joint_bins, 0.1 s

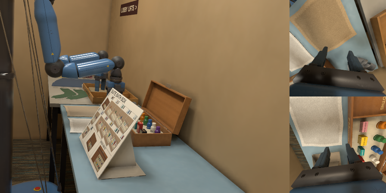R joints 2 4 102 0 -106 83, 456 -229 976, 0 0 -100, 100 9 0, 51. L joints -8 4 101 0 -105 -36, 457 166 976, 0 0 -100, 68 73 0, 64. Torso joints 845. Base. Camera 65 -1679 1344, 36 91 -20, 93 -34 11

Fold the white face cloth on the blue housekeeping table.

129 123 130 128 131 130 139 118 125 127 128 132 125 174 128 128 128 128
